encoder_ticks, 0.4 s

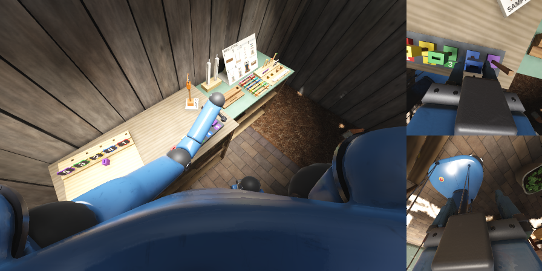R joints -9 -48 135 0 -86 9, 150 -204 856, 1 0 -100, 0 -100 0, 94. L joints -38 36 68 -19 -99 72, 581 -87 967, 27 21 -94, 61 -79 0, 44. Torso joints 741. Base. Camera 94 -9 1648, 47 -7 -88, -14 -99 0
1944,1500,3580,2048,1068,2153,94,1612,2463,2817,1827,925,2866,44,741,0,0,2048

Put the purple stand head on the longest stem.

1943,1500,3580,2048,1068,2154,94,1615,2467,2865,1824,878,2846,44,741,0,0,2048
